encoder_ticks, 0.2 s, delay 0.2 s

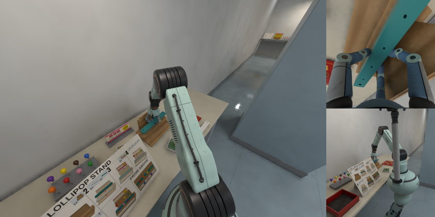R joints 30 41 91 10 37 -41, 510 -275 113, 14 0 -99, 99 7 14, 43, tips 0 -34 147, 24 14 146, -23 14 146. Torso joints 317. Base. Camera 26 146 760, 52 -58 -63, -75 -67 0
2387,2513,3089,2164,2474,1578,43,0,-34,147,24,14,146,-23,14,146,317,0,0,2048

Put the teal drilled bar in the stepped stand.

2383,2529,3073,2161,2475,1582,28,0,-25,144,24,9,145,-22,8,145,317,0,0,2048
